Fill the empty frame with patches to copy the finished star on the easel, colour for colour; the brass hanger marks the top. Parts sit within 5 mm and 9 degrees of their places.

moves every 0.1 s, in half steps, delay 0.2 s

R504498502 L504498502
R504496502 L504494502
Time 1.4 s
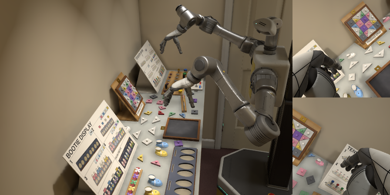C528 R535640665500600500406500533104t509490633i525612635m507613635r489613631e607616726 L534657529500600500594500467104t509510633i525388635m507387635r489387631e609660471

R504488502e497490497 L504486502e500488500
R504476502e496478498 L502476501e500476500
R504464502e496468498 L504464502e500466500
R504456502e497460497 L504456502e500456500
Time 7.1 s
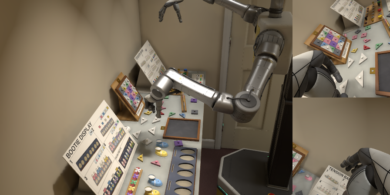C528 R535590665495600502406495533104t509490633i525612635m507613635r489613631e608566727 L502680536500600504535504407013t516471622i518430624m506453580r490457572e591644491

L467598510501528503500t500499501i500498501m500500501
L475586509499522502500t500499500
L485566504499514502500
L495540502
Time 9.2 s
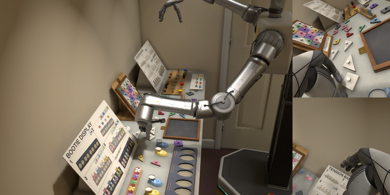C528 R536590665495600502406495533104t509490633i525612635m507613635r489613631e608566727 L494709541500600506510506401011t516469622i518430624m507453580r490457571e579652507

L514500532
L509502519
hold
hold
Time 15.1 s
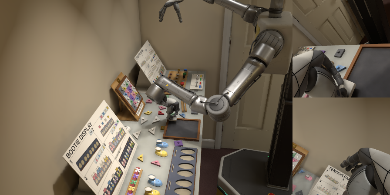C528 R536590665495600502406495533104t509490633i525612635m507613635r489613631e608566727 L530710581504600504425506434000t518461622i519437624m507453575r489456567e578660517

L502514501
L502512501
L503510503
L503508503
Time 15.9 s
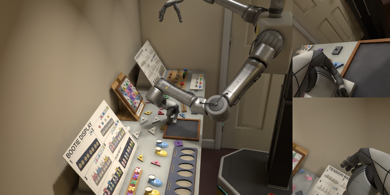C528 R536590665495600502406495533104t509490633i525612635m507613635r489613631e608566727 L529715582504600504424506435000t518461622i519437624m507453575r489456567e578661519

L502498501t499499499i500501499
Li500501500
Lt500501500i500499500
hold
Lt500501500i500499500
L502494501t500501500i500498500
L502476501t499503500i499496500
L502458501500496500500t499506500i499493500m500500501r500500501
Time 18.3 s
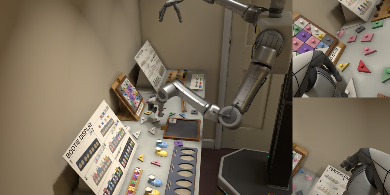C528 R536590665495600502406495533104t509490633i525612635m507613635r489613631e608566727 L506711589497600505563505423014t516471622i518427624m507453579r489457571e595678521

hold
hold
L501508503t500498500i500502500
L501516503t501495500i501505500
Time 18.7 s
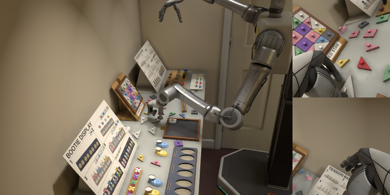C528 R536590665495600502406495533104t509490633i525612635m507613635r489613631e607566727 L506713589497600505565506424014t516471622i518427624m507453579r489457571e596679522

L501516503i501505500
L502512501t501495500i501505500
L502506501t501495500i500505500
Lt501496500i500505500
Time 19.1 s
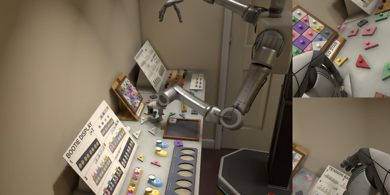C528 R536590665495600502406495533104t509490633i525612635m507613635r489613631e608566727 L506716590497600505565506424007t517466622i519432624m507453579r489457571e596679523

Lt500496500i500505500
Lt501496500i501505500
Lt500501500i501505500
Lt500499500i500501500
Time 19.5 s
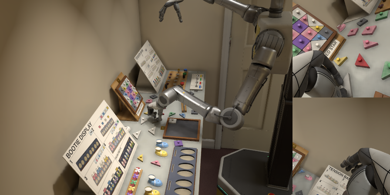C528 R536590665495600502406495533104t509490633i525612635m507613635r489613631e608566727 L506717590496600505565506424000t518462622i519437624m507453579r489457571e596679523

Lt500496498i500503498m500500499r500500499
Lt501494498m500500497r500500497
L503496499m500500496
L503474499t500496499r500500497
L505452498t500497500i500502500m500500497r500500497
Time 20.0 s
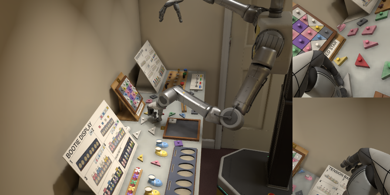C528 R536590665495600502406495533104t509490633i525612635m507613635r489613631e607566727 L506717590497600505565506424000t518461622i519439623m507453577r489457569e597679523

L518444484499498502500t500498500m500499498r500499498
L534452462500494500500
L553466438500492500500
L567482420500490500500m500500501
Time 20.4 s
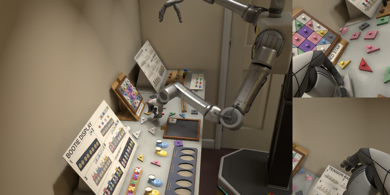C528 R535590665495600502406495533104t509490633i525612635m507613635r489613631e607566727 L508708587496600504566506425000t518461622i519438624m507453574r489456566e598677517

L569500416498488499500e578504444
L562514427499490497500
L543524451501494498500r500500501
L524526475500496500500
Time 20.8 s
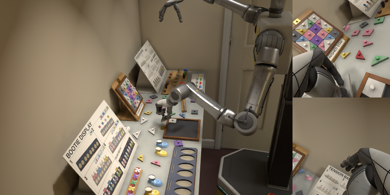C528 R536590665495600502406495533104t509490633i525612635m507613635r489613631e608566727 L521705570495600504572506431000t518461622i519438624m507453574r489456566e614678505

L510516491m500500501
hold
hold
hold
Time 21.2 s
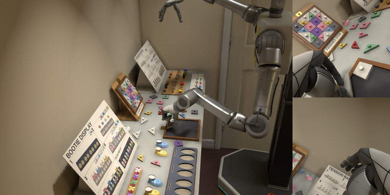C528 R536590665495600502406495533104t509490633i525612635m507613635r489613631e608566727 L525710565495600504573506432000t518461622i519438624m507453575r489456567e619678503

L504498502
hold
L504500502
hold
hold
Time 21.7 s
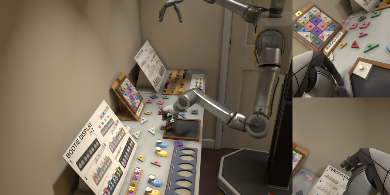C528 R536590665495600502406495533104t509490633i525612635m507613635r489613631e608566727 L525710565495600504573506432000t518461622i519438624m507453575r489456567e619678503

hold
L502500505500504500500
L502502510500506500500
L501504509
L500508504
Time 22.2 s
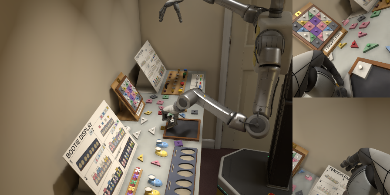C528 R536590665495600502406495533104t509490633i525612635m507613635r489613631e608566727 L525710566496600504572506431000t518461622i519438624m507453575r489456567e619678503

L502510501
L504512502
L502510501
L502508501
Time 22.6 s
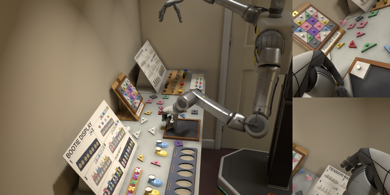C528 R536590665495600502406495533104t509490633i525612635m507613635r489613631e608566727 L525713567496600504572506430000t518461622i519438624m507453575r489456567e619679504

L499506502
L499506502
hold
hold
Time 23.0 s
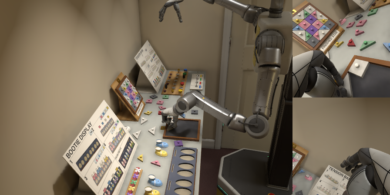C528 R536590665495600502406495533104t509490633i525612635m507613635r489613631e608566727 L525715567496600504572506430000t518461622i519438624m507453575r489456567e619679505

Lt500499499i500501499
L502498501t500499500
Lt500501500i500499500
L502496501
Lt500501500i500499500
L502494501t500501500i500499500
L502476501t499503500i499497500
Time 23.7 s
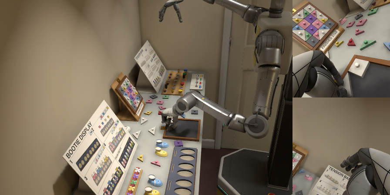C528 R536590665495600502406495533104t509490633i525612635m507613635r489613631e607566727 L524715567496600504572506430001t518462622i519437624m507453575r489456567e619679505

L499458497500498500500t499506500i499493500m500500501r500500501
L486454483500486500500t499508500i499491500m500500502r500501503
L469458467500472500500i499494500m500500502
L444468448500456500500m500500503r500500503
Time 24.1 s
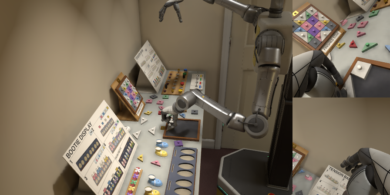C528 R536590665495600502406495533104t509490633i525612635m507613635r489613631e608566727 L524709566496600504573506432008t517467622i518432624m507453576r489456568e617678503

L424476435500440500500t500501500
L411486434498432499500m499500502
L402494440497430501500
L395504461497430501500
